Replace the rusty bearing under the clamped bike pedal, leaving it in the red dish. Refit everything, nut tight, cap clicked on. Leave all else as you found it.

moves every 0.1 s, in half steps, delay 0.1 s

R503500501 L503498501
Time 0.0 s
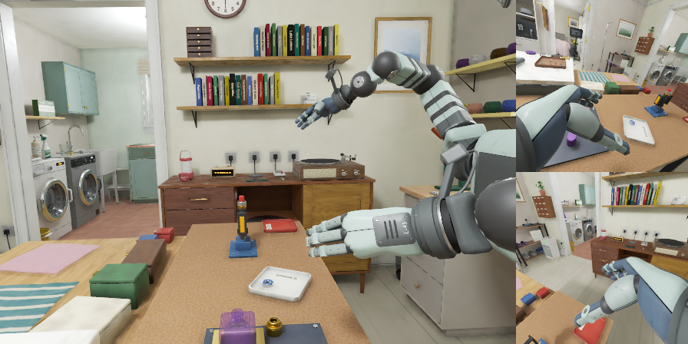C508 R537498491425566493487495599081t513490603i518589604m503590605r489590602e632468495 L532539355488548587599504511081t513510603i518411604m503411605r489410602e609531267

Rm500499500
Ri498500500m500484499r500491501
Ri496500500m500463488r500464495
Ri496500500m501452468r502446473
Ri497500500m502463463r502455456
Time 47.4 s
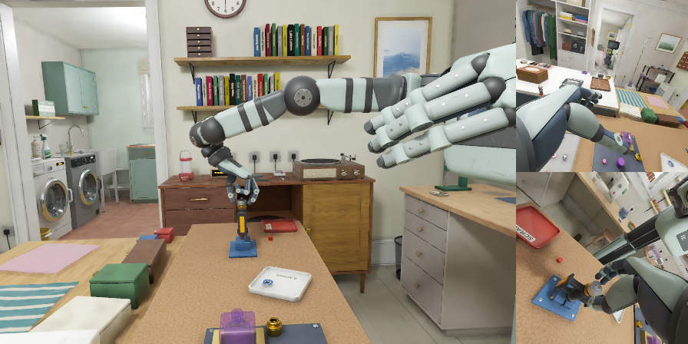C508 R490549456500600499599500483028t513519604i520559606m505560605r492534555e528482436 L534502312459548577589504545081t513510603i518411604m503411605r489410602e637494256

R505498503500470500500t500504500i500494500m500496500
R502500501500446502500t500504500i500494500m500496500
R502500501500420502500t500504500m500496500
R502496501500402500500t500499500i499499500m500496500
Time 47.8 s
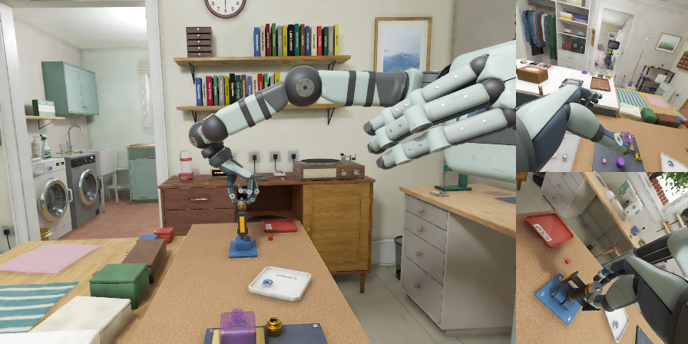C508 R491549457500600499597501522021t513522605i521554606m505556605r492534555e529475430 L534502312459548577589504545081t513510603i518411604m503411605r489410602e637494256

R502496501502396500500t499500500i499498499m501500500
R503498503502396501500t500506498i499495498m500499499r500500499
R501498504500396502500t500513497i499493498m500497498r500500498
R500498502500394502500t501516496i499492498m500494498r500500497e535434465
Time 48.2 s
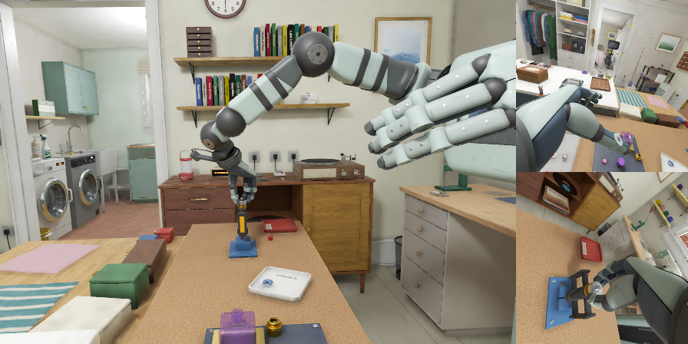C508 R491549457500600499552501585019t513522604i520553605m505555605r492534555e534459421 L534502311459548577589504545081t513510603i518411604m503411605r489410602e637494256

R500498502500394502500t501513497i499494499m500496499
R500496502500396502500t501513496i499493498m500495498r500500498
R500498502502396501500t501513496i499492498r500500498
R500498502502396501500m500494498r500500498
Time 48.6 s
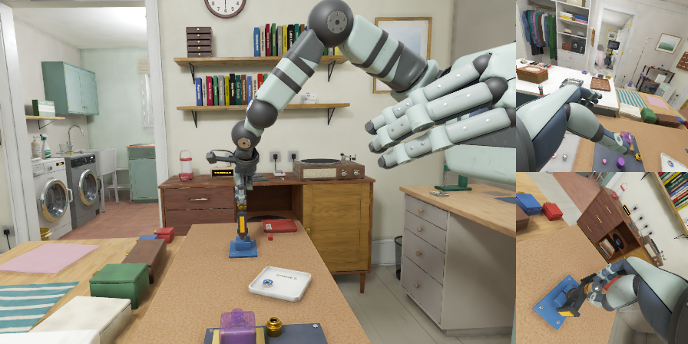C508 R491549457500600499474501597018t513523604i520553606m505554605r492534552e541447417 L534502311459548577589504545081t513510603i518411604m503411605r489410602e637494256

R500496502500396502500m500495498r500500498
R500496502500396500500
R499498502500398502500r500500498
R500498502500400502500
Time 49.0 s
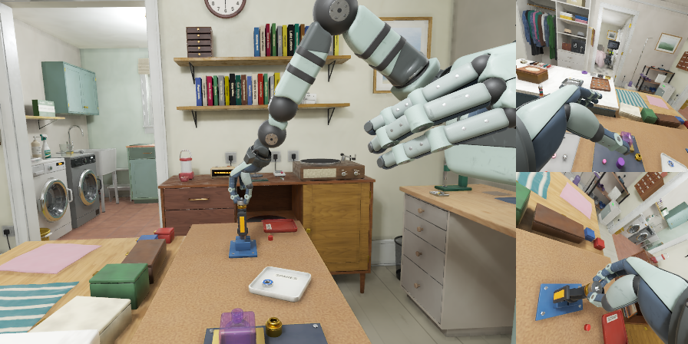C508 R490549456501600499413501550018t513523604i520553606m505554605r492534550e544441427 L534502311459548577589504545081t513510603i518411604m503411605r489410602e637494256

R500496502500400502500
R498498500500398502500r500501499
R500498500500396502500
R500496498500394500500
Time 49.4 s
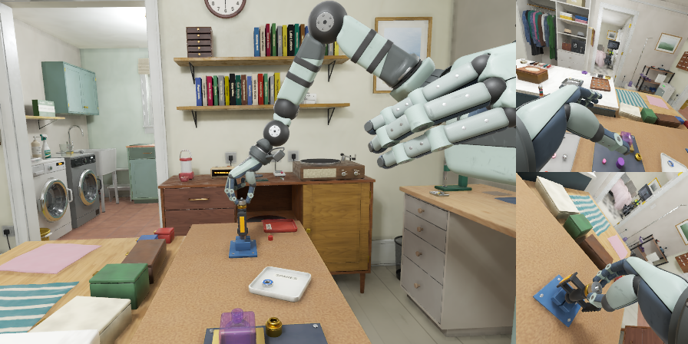C508 R490549456500600499403500476018t513523604i520553606m505554604r492534548e544442447 L534502312459548577589504545081t513510603i518411604m503411605r489410602e637494256

R500498498500394500500
R501498496500392502500t501514496r500501499
R501498494500392502500
R500498492500394500500
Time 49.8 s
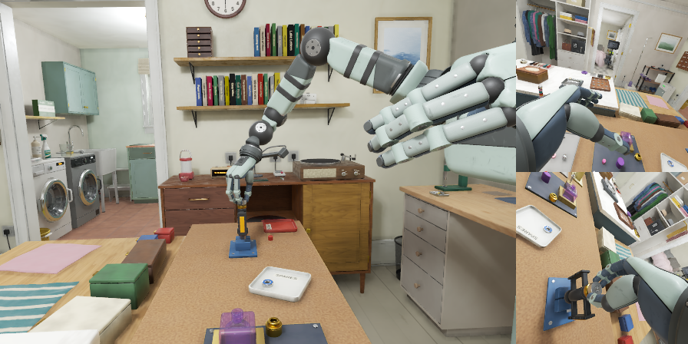C508 R490549456500600499450499413018t513522604i520552606m505553604r492535548e541454459 L534502312459548577589504545081t513510603i518411604m503411605r489410602e637494256

R503498493500404500500
R503498493500416500500
R502498491502422500500e496584534
R501500494502426501500i499496498m500498500r500501499e501574529
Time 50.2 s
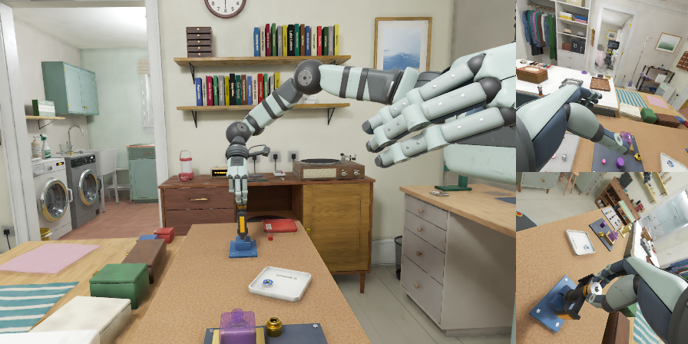C508 R491549456500600499514499401018t513520604i520551605m505552604r492536547e539472467 L534502312459549577589504545081t513510603i518411604m503411605r489410602e637494256

R501498496502428501500e497556513
R501498498502426500500
R501498496502414500500
R503498495502402500500e472532449
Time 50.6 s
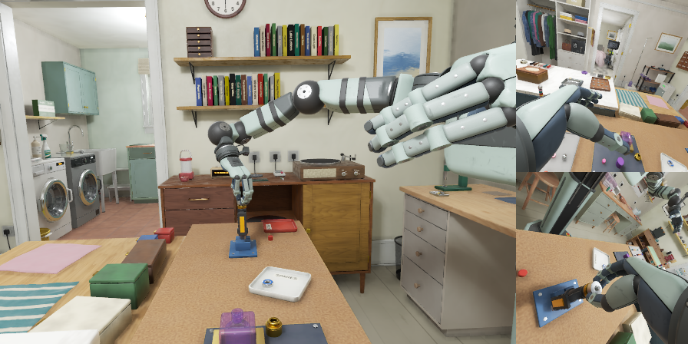C508 R490548456499600499567500426018t514522604i520553605m505553605r492537546e537484467 L534502312459548577589504545081t513510603i518411604m503411605r489410602e637494256

R503500497502394500500t499515496i499493498e469508437
R503498497502394500500e472490435
R503498497502394501500e478480433
R504498499502396501500e482474432
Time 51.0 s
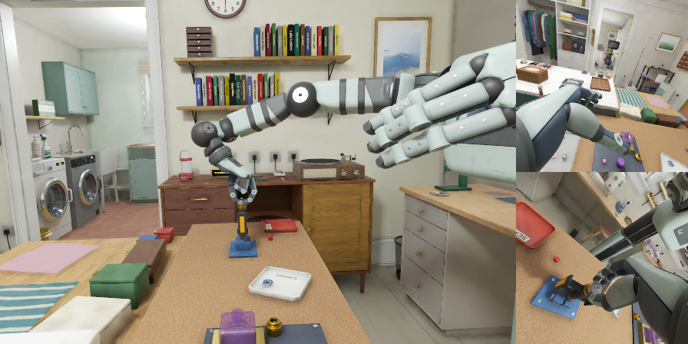C508 R491548457499600498600501496018t514523604i521553605m505554605r492537546e532482454 L534502312459548577589504545081t513510603i518411604m503411605r489410602e637494256

R504498499502412500500
R504498499502432500500e490494451
R504496499502460500500
R504492499t499513496i498492498m500496498
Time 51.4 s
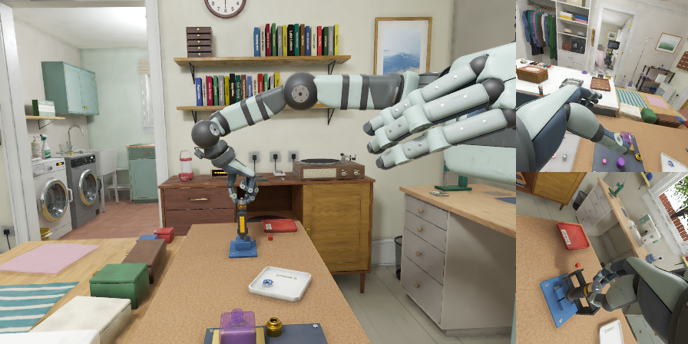C508 R490548457500600498589501545018t514523604i521553605m505554605r492537546e530479444 L534502311459548577589504545081t513510603i518411604m503411605r489410602e637495256

hold
hold
hold
hold
hold
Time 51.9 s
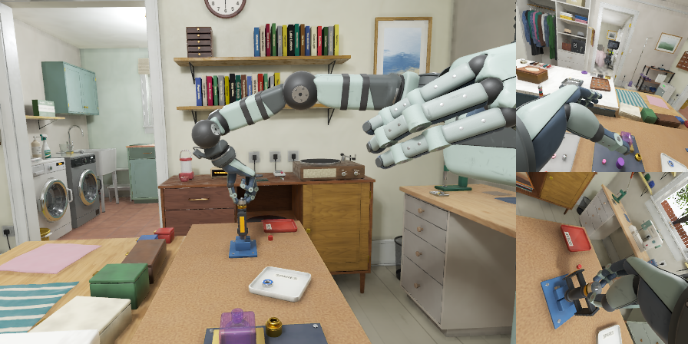C508 R490548457500600499589500546018t513523604i520553606m505554605r492537546e530479444 L534502312459548577589504545081t513510603i518411604m503411605r489410602e637495256

Rt500507498i499496499m500498499
R504494499500502502500t500499500i500499500m500499500
R504494499500504502500i500501500m500501500
R504496499500510500500t500499500
R504498499500530500500i500501500m500501500
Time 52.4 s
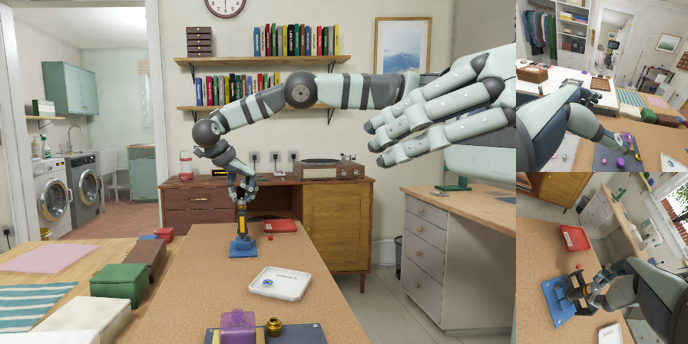C508 R491547457500600499591501542021t513521604i521555606m505555605r492537546e530478444 L534502312459548577589504545081t513510603i518411604m503411605r489410602e637495256

R502500500500554500500t500499500i500501500m500502500
R502500500500580500500t500495500i500505499m500505500
R504502499500598500500t500493500i499510499m500507500r500499504
R504500499500604498500t500495500i499509499r500499505
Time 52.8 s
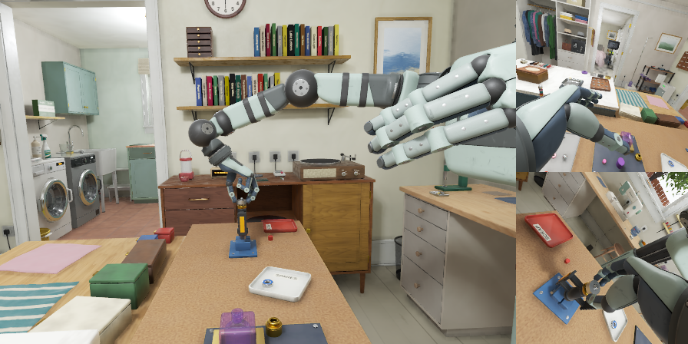C508 R491548456500600500599500487029t513518604i521560605m505560605r492536547e532477453 L534502311459548577589504545081t513510603i518411604m503411605r489410602e637495256

R502498500498604500500i499504500r500500505
R502498500498604500500r500499504
R502498500500606500500m500501500r500499504
R502500500500604500500i500499500
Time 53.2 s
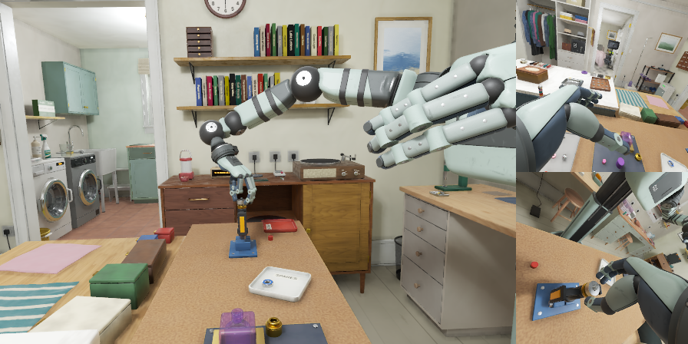C508 R490548456500600499559500420036t513515604i520564605m505563605r492535553e538470466 L534502312459548577589504545081t513510603i518411604m503411605r489410602e637495256

R502498501498604500500r500499502
R502498501498604500500
R502498501500604500500
R500500502500606500500e560462547
